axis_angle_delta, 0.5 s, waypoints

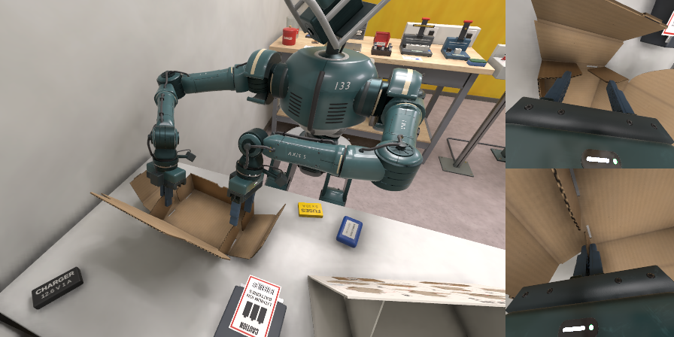R 497 -328 59, 29 -1 -96, 5 100 0, 3. L 464 -84 96, 32 -3 -95, 94 -4 32, 66. Base. Camera 823 127 628, -67 -33 -66, -44 90 0

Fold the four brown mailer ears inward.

right position: -2.4 -0.1 -3.2; rotation: 0.10 0.94 -0.32 1.6; gripper: 0.4
left position: -0.2 0.0 -1.2; rotation: 0.99 0.03 -0.15 0.5; gripper: 6.8
base: 0.0 0.0 0.0
